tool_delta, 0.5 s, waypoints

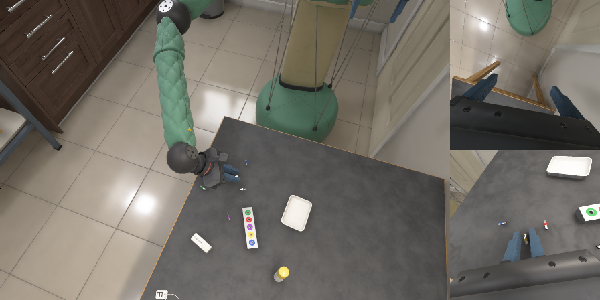R 24 832 407, 70 71 9, 13 0 -99, 18. L 442 539 798, 0 100 0, 98 0 -19, 110. Camera 1627, -1 86 52, 100 1 0

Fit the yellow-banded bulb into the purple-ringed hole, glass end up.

R497501495504516496500 L500500500500500500500
